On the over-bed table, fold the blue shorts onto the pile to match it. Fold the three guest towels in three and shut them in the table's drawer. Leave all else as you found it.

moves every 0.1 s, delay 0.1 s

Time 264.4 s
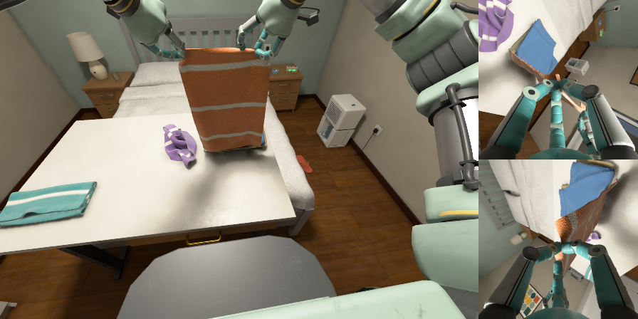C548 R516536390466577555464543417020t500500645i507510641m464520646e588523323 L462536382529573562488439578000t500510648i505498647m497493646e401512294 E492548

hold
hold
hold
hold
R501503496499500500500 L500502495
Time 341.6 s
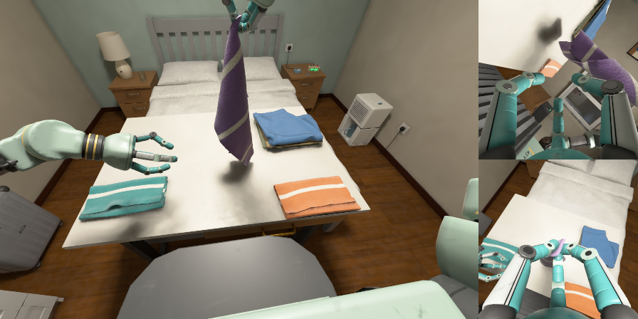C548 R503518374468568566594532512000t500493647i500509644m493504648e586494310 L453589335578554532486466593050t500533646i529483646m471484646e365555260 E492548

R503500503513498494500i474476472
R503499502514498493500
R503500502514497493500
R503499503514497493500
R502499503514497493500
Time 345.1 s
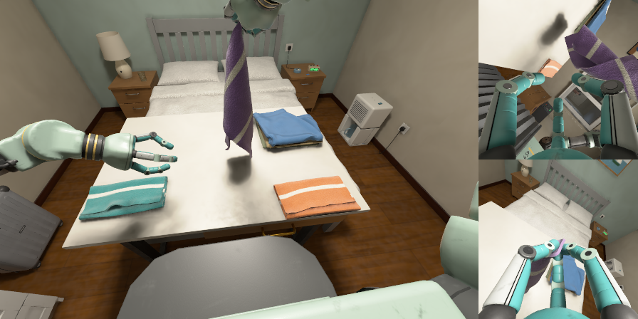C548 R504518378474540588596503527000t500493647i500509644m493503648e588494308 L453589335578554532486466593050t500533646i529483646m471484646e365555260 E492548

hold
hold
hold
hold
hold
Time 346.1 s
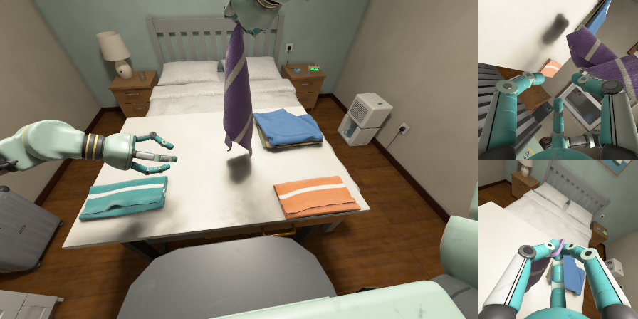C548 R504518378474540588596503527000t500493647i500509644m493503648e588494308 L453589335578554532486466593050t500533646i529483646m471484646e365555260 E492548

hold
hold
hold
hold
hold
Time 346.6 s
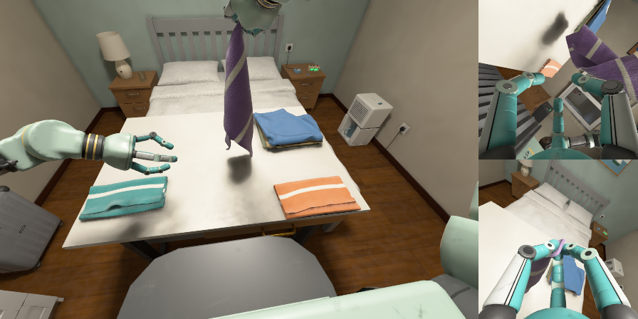C548 R504518378474540588596503527000t500493647i500509644m493503648e588494308 L453589335578554532486466593050t500533646i529483646m471484646e365555260 E492548

hold
hold
hold
hold
hold
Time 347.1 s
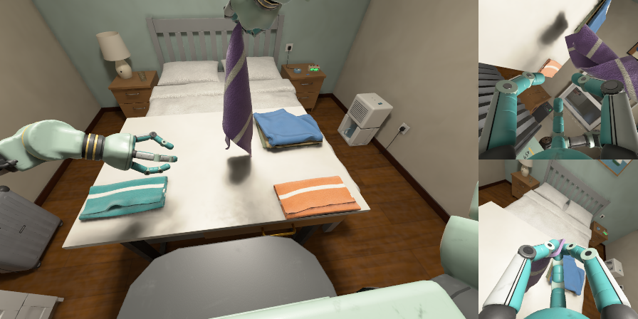C548 R504518378474540588596503527000t500493647i500509644m493503648e588494308 L453589335578554532486466593050t500533646i529483646m471484646e365555260 E492548

hold
hold
hold
hold
R502499499500497500500 L501497499
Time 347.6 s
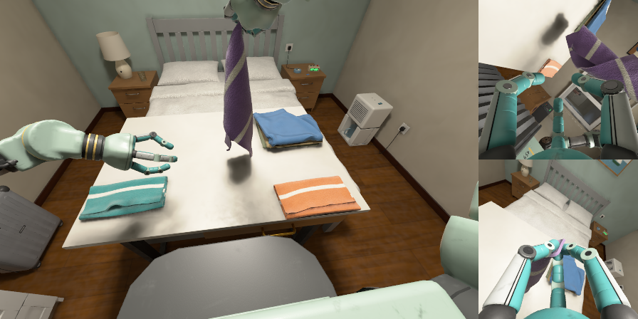C548 R504518378474540588596503527000t500493647i500509644m493503648e588494308 L453589335578554532486466593050t500533646i529483646m471484646e365555260 E492548

R502499499500495500500 L501496500499500500500
R503499499500491500500 L500494502498500500500
R503498499500488500500 L500493503
R502499499500486500500 L500492504498500500500
R502499499500485500500 L500492504497500500500
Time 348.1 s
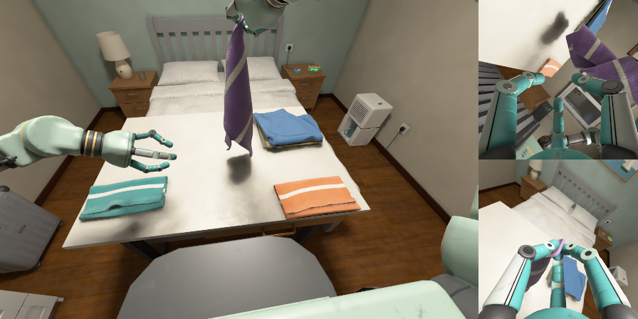C548 R504518378465541584593503537000t500493647i500509644m493503648e592497309 L452588336578554531486468594050t500533646i529483646m471484646e366554260 E492548

R501499498500485500500 L500492504
R501498498500486500500 L500492504497500499500
R501498498500486500500 L500492504
R500499498500486500500 L500492504497500500500
R501499499500485500500 L501492504498500500500
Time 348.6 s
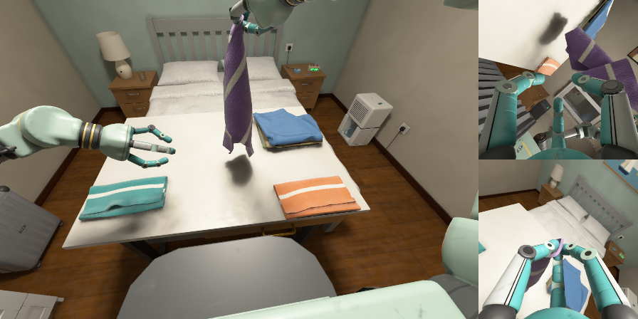C548 R504518378448541575583503556000t500493647i500509644m493503648e599503309 L452585338579555528485472595050t500533646i529483646m471484646e366553263 E492548

R501499499500485501500 L501492504497500500500
R501499499500485501500 L501492504
R500499498500486501500 L501491504497500500500
R500499498500486500500 L501491504
R500498498500485500500 L501491504497500499500
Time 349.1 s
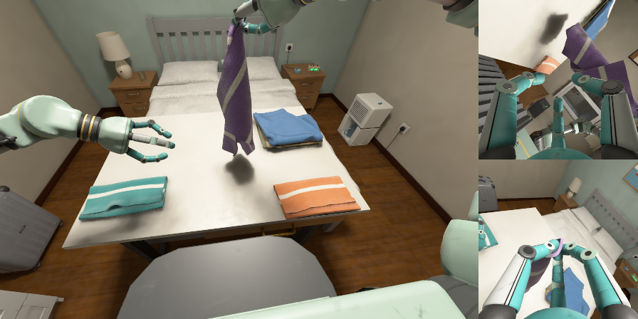C548 R503518378432541561568504573000t500493647i500509644m493503648e604510310 L452582341579556526485476596050t500533646i529483646m471484646e367552265 E492548

R500498498500485500500 L501491504
R500498498501485501500 L501491505497500500500
R499499498501485501500 L501491505498500500500
R499499498500485500500 L501491504498500500500
R499499498500486500500 L501491504e504494508
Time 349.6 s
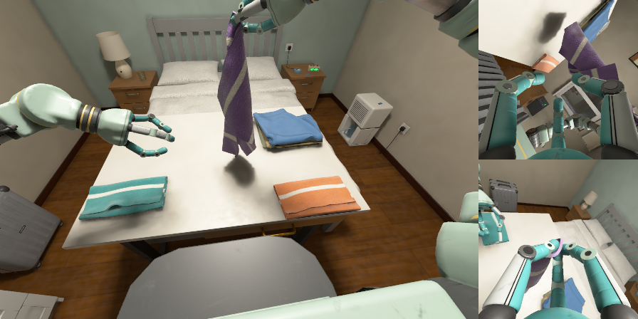C548 R502518377420540545550504586000t500493647i500509644m493503648e605516313 L452579343579556524485479597050t500533646i529483646m471484646e369550268 E492548

R499498497500486500500 L502491504499500500500
R499499497500486500500 L502491505499500500500
R499499497500485500500 L502492505
R499499497500485500500 L503491505499500500500
R499499497500485500500 L503490505499500500500
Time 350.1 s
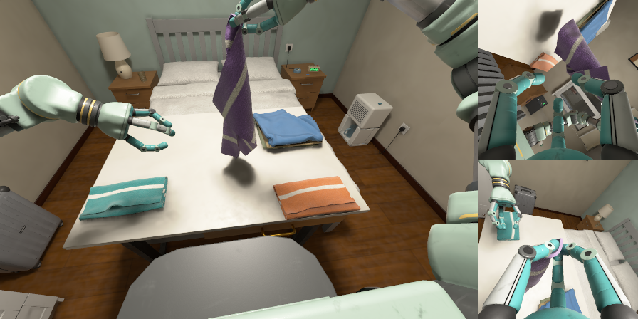C548 R501519376413541526531504595000t500493647i500508644m493503648e602522317 L452576345579556523485481597050t500533646i529483646m471484646e370548271 E492548

R498499497500486500500i475477473 L503490505498500500500
R498498497500486500500 L503490505
R498498497500486501500 L503490505
R498498496501485501500 L504490505499500500500
R498499496501485500500 L504490505
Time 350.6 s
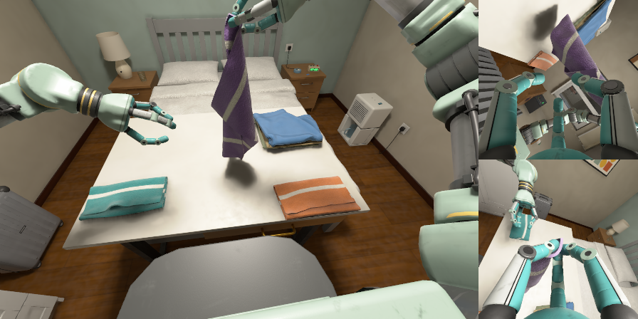C548 R501519375409540507509504599000t500493647i500508644m493503648e596524321 L453572348579557522485483597050t500533646i529483646m471484646e372546274 E492548

R498499496500486500500 L504490505498500499500
R498499496500486500500 L504490505
R498499495500486500500 L504490505
R496497493501487499500e467508512 L504491504499500500500
R497497494501491499500e465522516 L503493502
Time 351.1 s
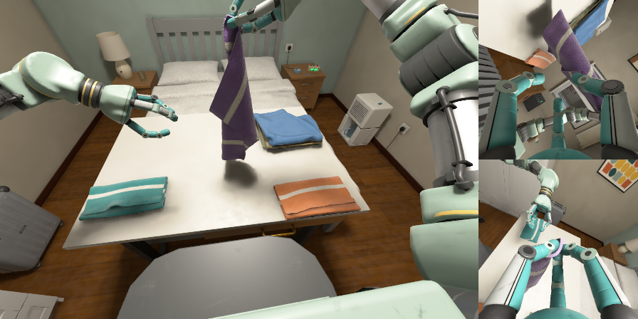C548 R500519373409540487488504599000t500493647i500508644m493503648e587524324 L455569351580557521485485598050t500533646i529483646m471484646e374545277 E492548

R500500498500495500500e468530516 L502495501
Re479522510
R503500500499500501500
R502499498
hold
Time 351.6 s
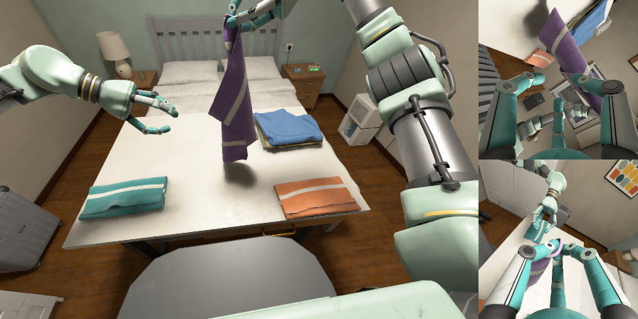C548 R499518373410540482482504598000t500493647i500508644m493503648e578532329 L456567352580557520485486598050t500533646i529483646m471484646e375543278 E492548

hold
hold
hold
hold
hold
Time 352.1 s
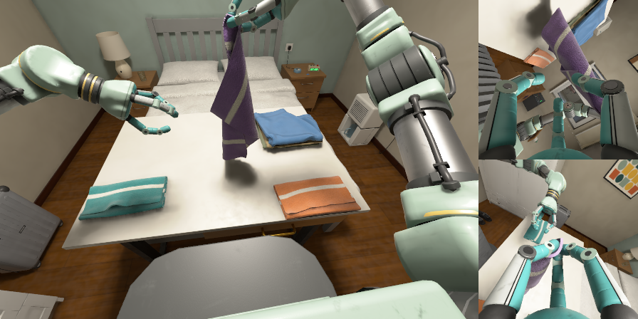C548 R499518373410540482482504598000t500493647i500508644m493503648e578532329 L455567352580557520485486598050t500533646i529483646m471484646e375543278 E492548

R499498497
R499498496
hold
hold
hold
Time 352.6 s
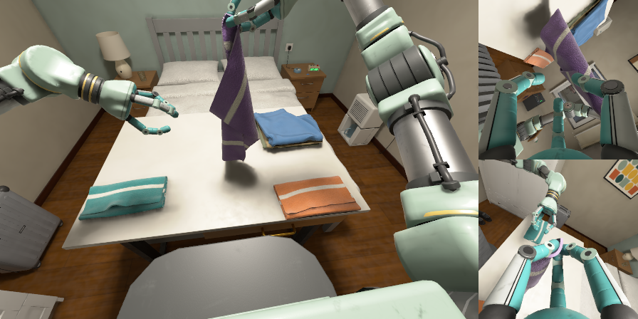C548 R499518372410540482482504598000t500493647i500508644m493503648e578532329 L456567352580557520485486598050t500533646i529483646m471484646e375543278 E492548

hold
hold
hold
hold
hold
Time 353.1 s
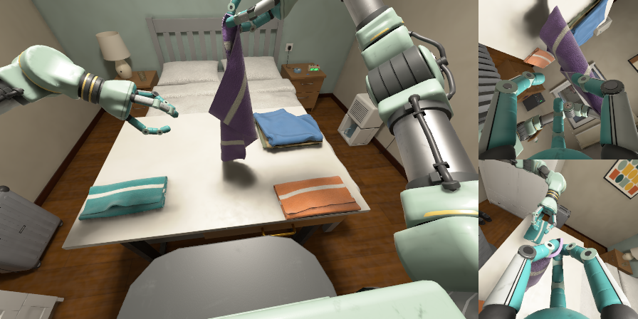C548 R499518372410540482482504598000t500493647i500508644m493503648e578533329 L456567352580557520485486598050t500533646i529483646m471484646e375543278 E492548

hold
hold
hold
hold
hold
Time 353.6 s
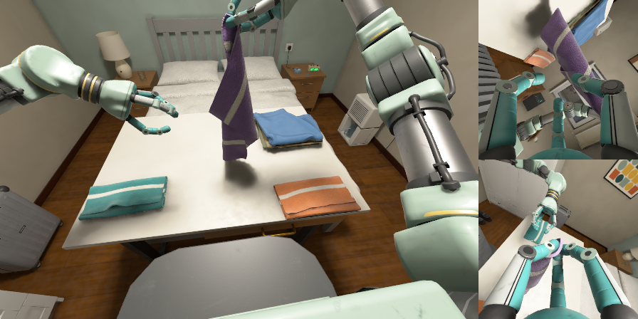C548 R499518372410540482482504598000t500493647i500508644m493503648e578533329 L456567352580557520485486598050t500533646i529483646m471484646e375543278 E492548

hold
hold
hold
hold
hold
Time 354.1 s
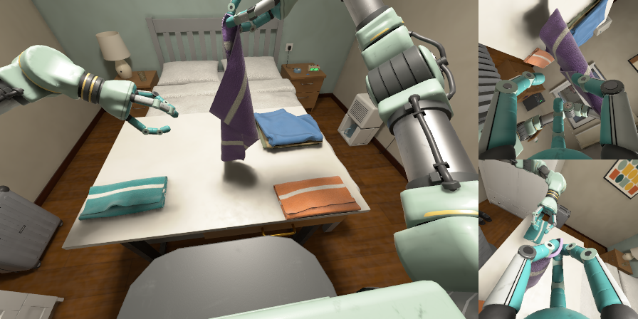C548 R499518372410540482482504598000t500493647i500508644m493503648e578533329 L456567352580557520485486598050t500533646i529483646m471484646e375543278 E492548

hold
hold
hold
hold
hold
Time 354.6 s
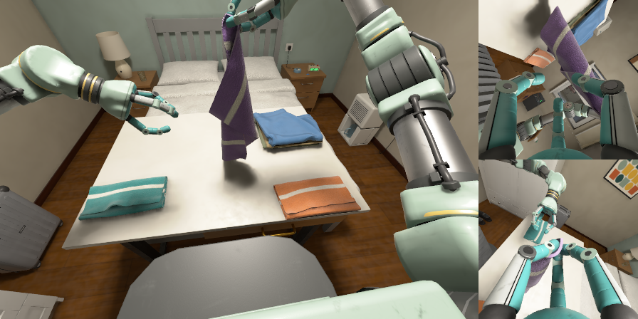C548 R499518372410540482482504598000t500493647i500508644m493503648e578533329 L456567352580557520485486598050t500533646i529483646m471484646e375543278 E492548

hold
hold
hold
hold
hold
hold
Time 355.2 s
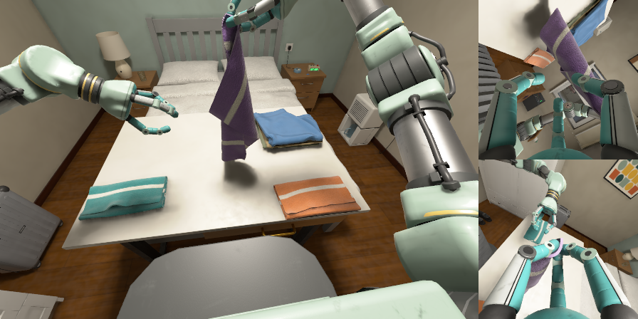C548 R499518372410540482482504598000t500493647i500508644m493503648e578533329 L456567352580557520485486598050t500533646i529483646m471484646e375543278 E492548

hold
L502498500499502503500
L503498501499504505500
L504498503498508509500
L505499504497510512500
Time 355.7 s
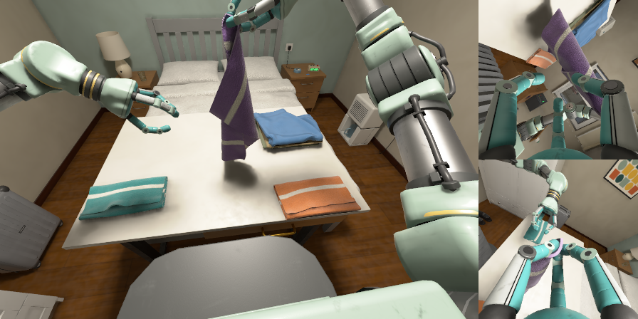C548 R499518372410540482482504598000t500493647i500508644m493503648e578533329 L456567352578560517489487598050t500533646i529483646m471484646e377542280 E492548

L505499505496512514500
L506499504495512515500
L505500503495512515500
L505501502496513515500
L505502502496513515500
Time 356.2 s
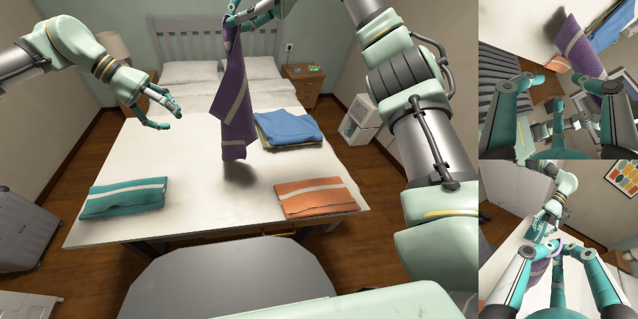C548 R499518372410540482482504598000t500493647i500508644m493503648e578533329 L457568354566575500508493599050t500533646i529483646m471484646e386534290 E492548

L505503502496513515500
L506503502496512515500
L505504501496512515500
L506505501496512514500
L505506500496512514500
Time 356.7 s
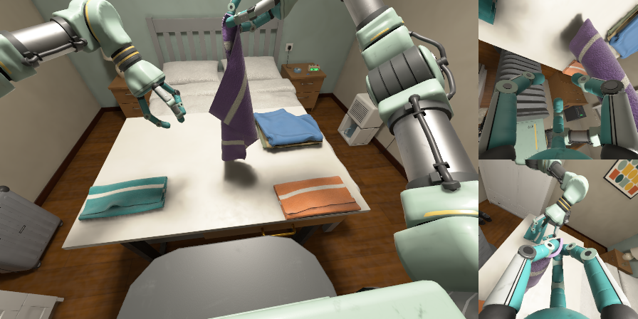C548 R499518372410540482482504598000t500493647i500508644m493503648e578533329 L458570355546587483528504596050t500533646i529483646m471484646e401525299 E492548

L505506500496512514500
L505507499496512515500
L505508499496513515500
L505508499496513515500
L505509499496513515500
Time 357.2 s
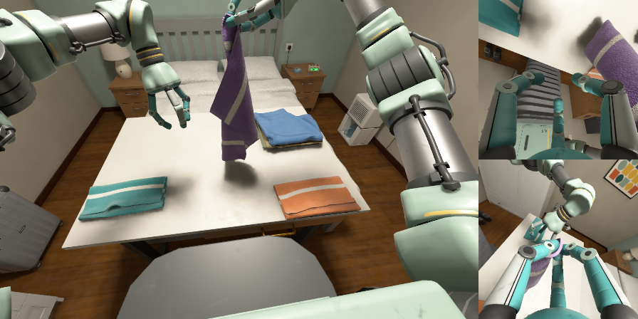C548 R499518372410540482482504598000t500493647i500508644m493503648e578533329 L460574355522593471543517588050t500533646i529483646m471484646e417520306 E492548

L505509498496512515500
L505510498496512514500
L505510497496512514500
L505511497496512514500
L505512497496512515500
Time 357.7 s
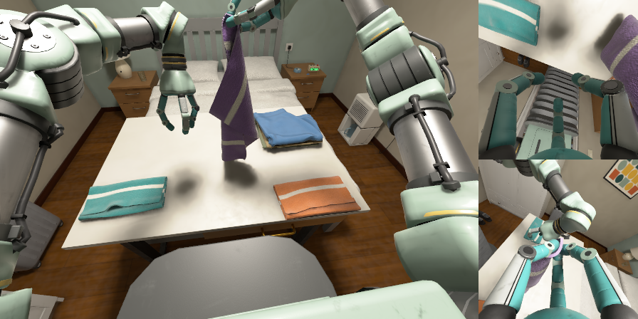C548 R499518372410540482482504598000t500493647i500508644m493503648e578533329 L461578355496593463553534578050t500533646i529483646m471484646e435519311 E492548

L505512497496512514500
L504513496497511513500
L501516494498508508500
L497521491499504504500
L492526487
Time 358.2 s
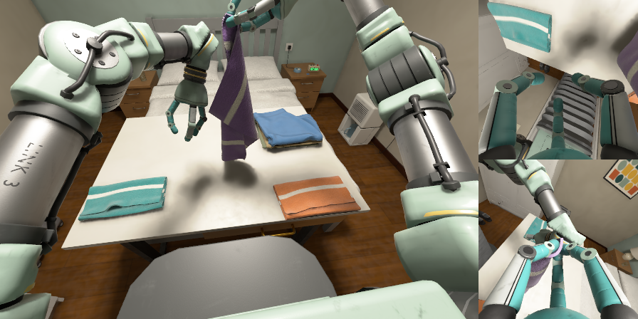C548 R499518372410540482482504598000t500493647i500508644m493503648e577533329 L462584355473588461557547567050t500533646i529483646m471484646e450522313 E492548

L489529485
L490526486
L492521488
L496511492
hold
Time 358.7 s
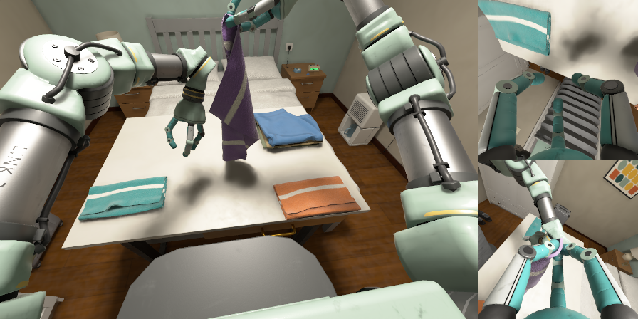C548 R499518372410540482482504598000t500493647i500508644m493503648e578533329 L459596350473588461557548566050t500533646i529483646m471484646e442526313 E492548

hold
L499499498
hold
hold
hold
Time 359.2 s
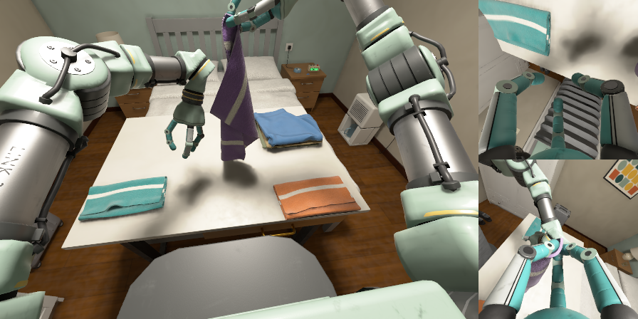C548 R499518372410540482482504598000t500493647i500508644m493503648e577533329 L459596350473588461557548567050t500533646i529483646m471484646e440526313 E492548

L498499498
L497499497
hold
hold
hold
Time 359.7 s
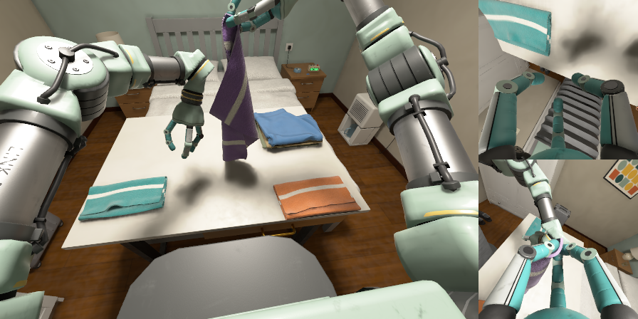C548 R499518372410540482482504598000t500493647i500508644m493503648e577533329 L458596350473588461557548567050t500533646i529483646m471484646e439526313 E492548

hold
hold
hold
hold
hold
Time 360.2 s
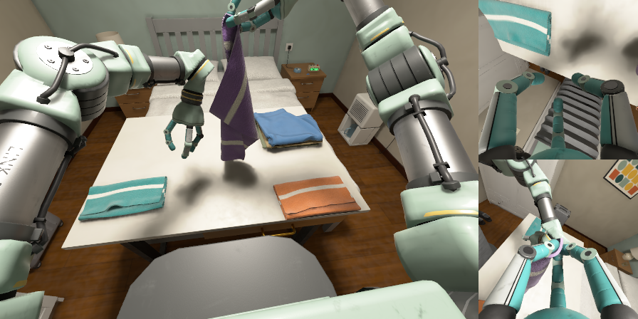C548 R499518372410540482482504598000t500493647i500508644m493503648e577533329 L458596350473588461557548567050t500533646i529483646m471484646e439526313 E492548

hold
hold
hold
hold
hold
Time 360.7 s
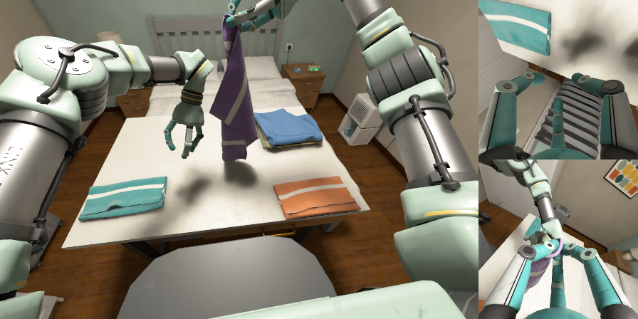C548 R499518372410540482482504598000t500493647i500508644m493503648e577533329 L458596350473588461557548567050t500533646i529483646m471484646e439526313 E492548

hold
L497497498500498497500
L495494499500496494500
L492489500499493489500
L490487501499492486500
L490485501499490484500
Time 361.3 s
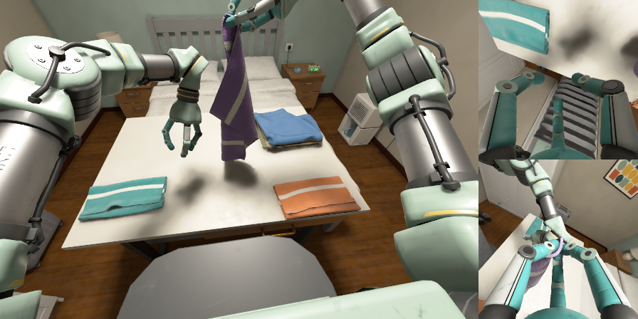C548 R499518372410540482482504598000t500493647i500508644m493503648e577533329 L458595350480589459558544569050t500533646i529483646m471484646e436526313 E492548

L491485502499490483500
L492485501499490483500
L493486501499490483500
L493486501499490483500
L494486501499490483500
